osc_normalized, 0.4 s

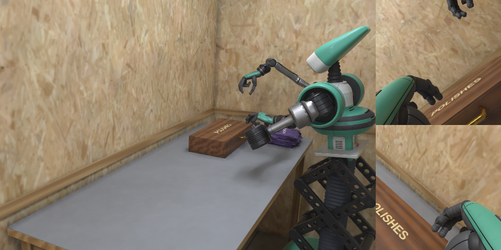R 585 -178 282, 3 26 -97, 90 42 14, 31, tips 14 23 124, 24 70 125, 6 70 125, -10 41 66, -21 39 60. L 448 0 130, 69 3 -73, -73 -2 -69, 62, tips 15 -8 124, 24 -85 126, 6 -85 125, -10 -40 66, -22 -39 60. Base. Camera -399 1881 690, 54 -80 -26, -82 -57 2

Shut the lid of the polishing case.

[0.000, 0.000, 0.000, 0.000, 0.000, 0.000, 0.34, 0.000, 0.000, 0.000, 0.000, 0.000, 0.000, 0.000, 0.000, 0.000, 0.000, 0.000, 0.000, 0.000, 0.000, 0.000, -0.012, 0.212, 0.335, -0.006, 0.318, -0.049, -0.30, 0.000, 0.000, 0.000, 0.000, 0.000, 0.000, 0.000, 0.000, 0.000, 0.000, 0.000, 0.000, 0.000, 0.000, 0.000, 0.000, 0.000, 0.000]
